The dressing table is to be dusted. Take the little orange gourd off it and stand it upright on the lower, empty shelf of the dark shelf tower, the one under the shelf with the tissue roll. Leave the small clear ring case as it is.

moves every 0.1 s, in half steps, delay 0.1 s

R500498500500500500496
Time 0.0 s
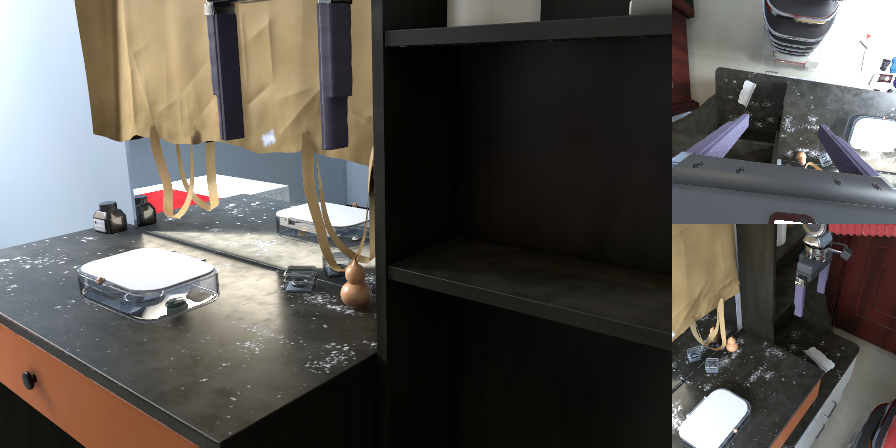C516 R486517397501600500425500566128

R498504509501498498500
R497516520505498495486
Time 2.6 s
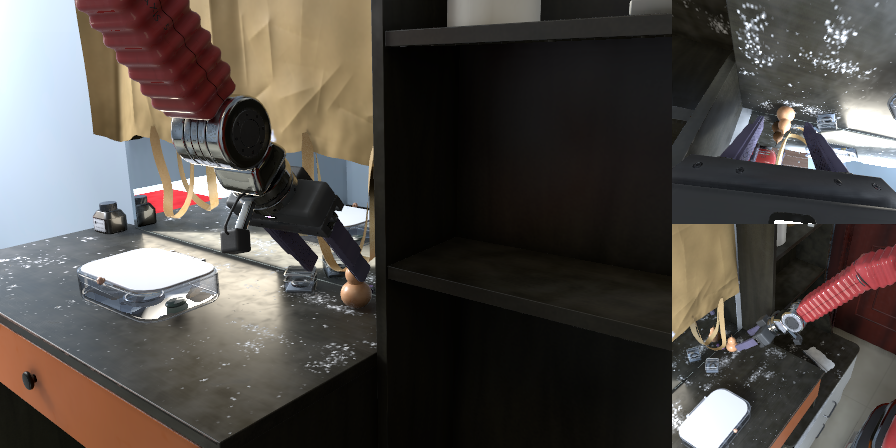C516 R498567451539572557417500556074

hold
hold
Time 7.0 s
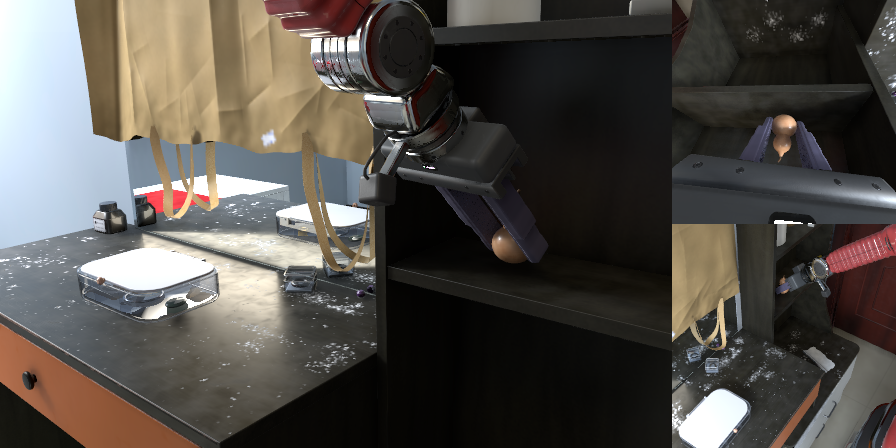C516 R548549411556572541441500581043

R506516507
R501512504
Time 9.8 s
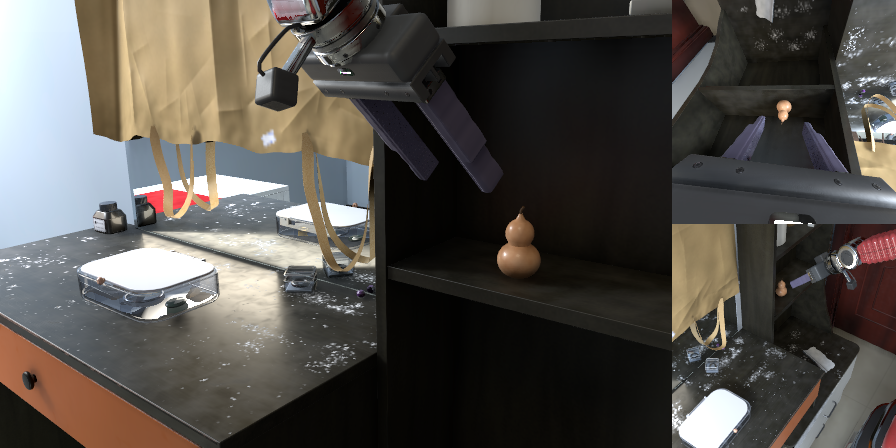C516 R528526397556572541441500581071

hold
hold
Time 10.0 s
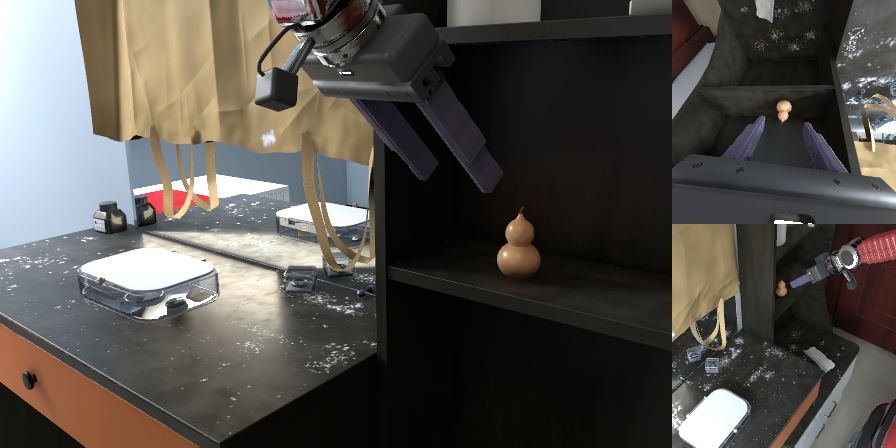C516 R528526397556572541441500581071

R501498502
hold
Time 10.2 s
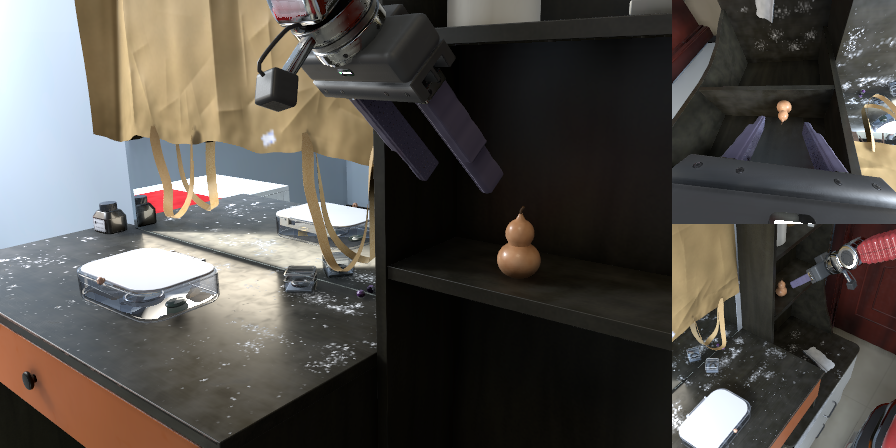C516 R528526397556572541441500581071

hold
hold
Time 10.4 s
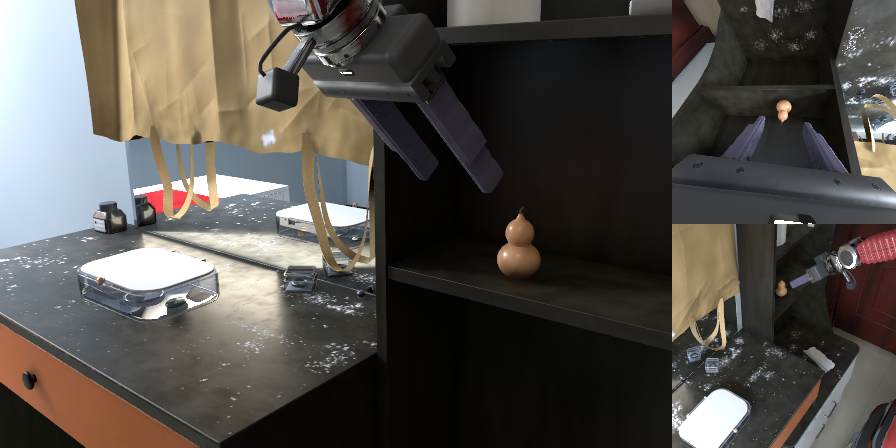C516 R528526397556572541441500581071

hold
hold
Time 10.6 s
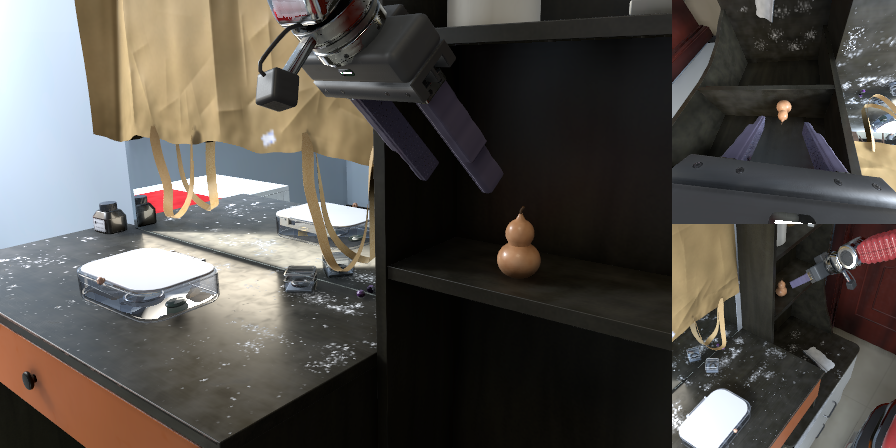C516 R528526397556572541441500581071

hold
hold
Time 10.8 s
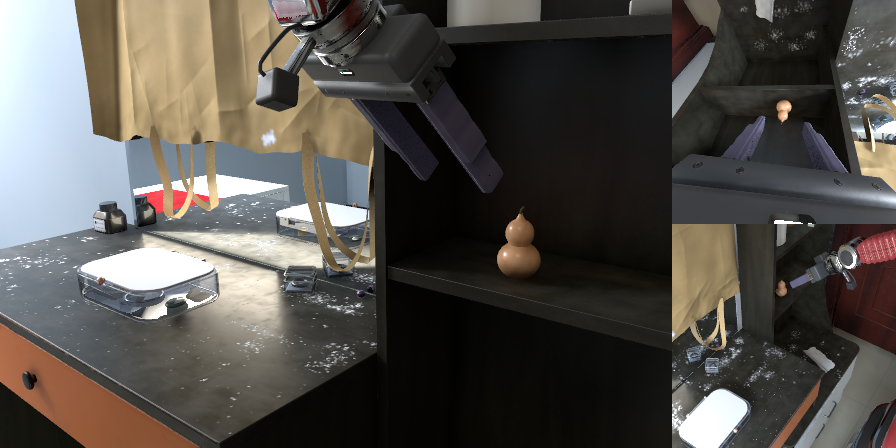C516 R528526397556572541441500581071

hold
hold
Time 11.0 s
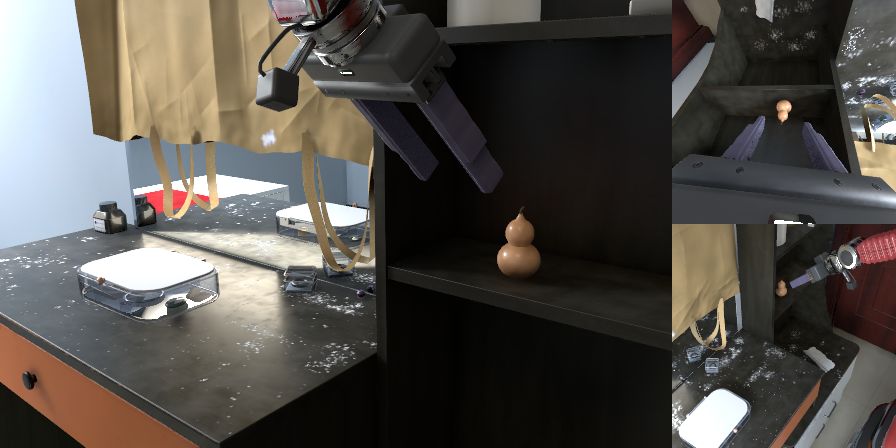C516 R528526397556572541441500581071

hold
hold
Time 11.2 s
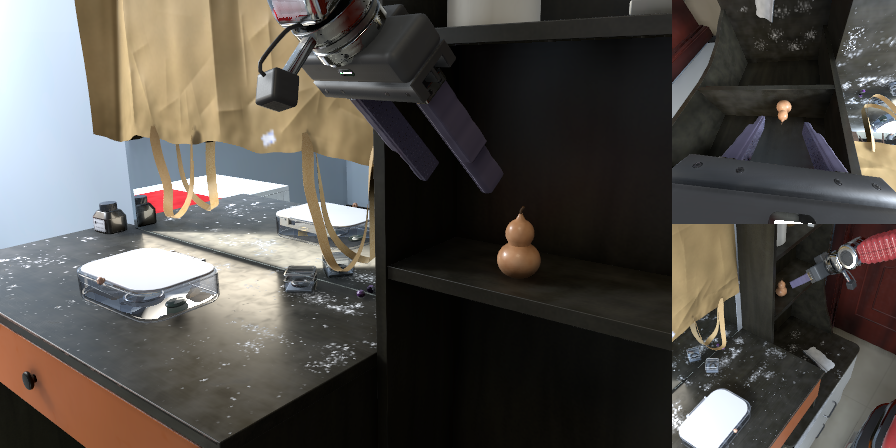C516 R528526397556572541441500581071

hold
hold
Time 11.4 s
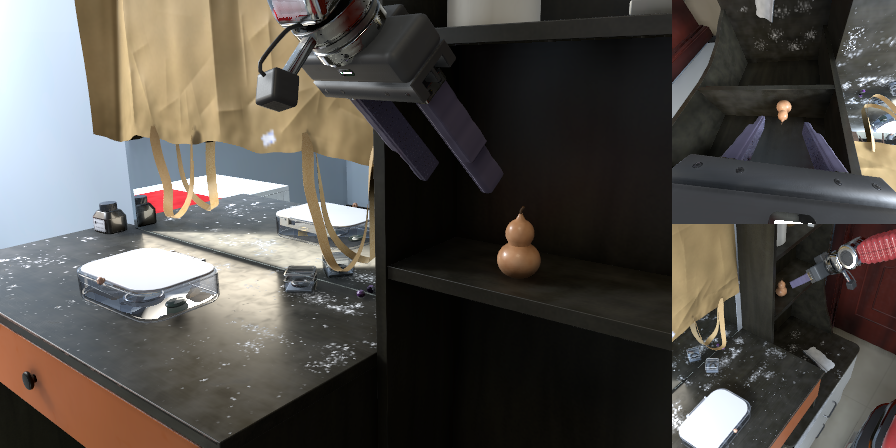C516 R528526397556572541441500581071

hold
hold
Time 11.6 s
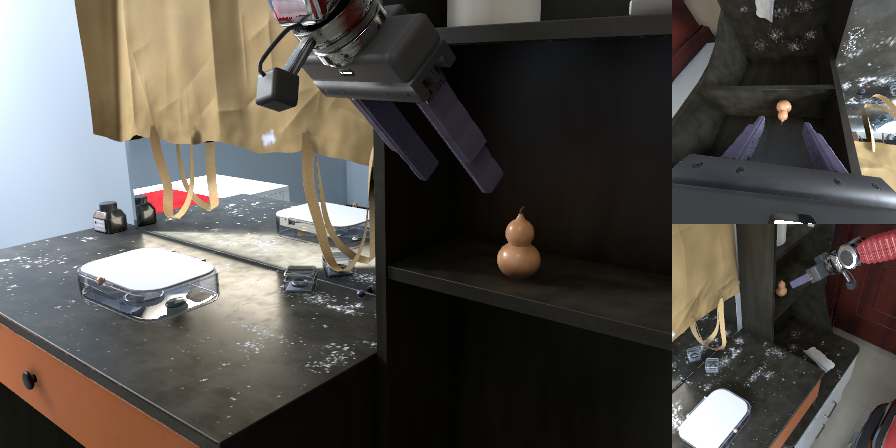C516 R528526397556572541441500581071

done
